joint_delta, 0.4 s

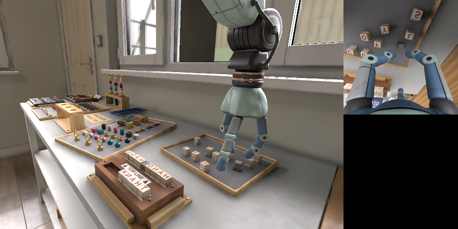R joints 13 42 76 3 52 95, 562 -138 820, 0 1 -100, -34 -94 -1, 86, tips 0 -20 147, 18 10 148, -97 56 127. Torso joints 212. Base. Camera 183 -297 1003, 69 68 -25, 71 -71 2

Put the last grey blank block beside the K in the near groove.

R501511489500500514500t500500500i500500500m500500499 B500500500
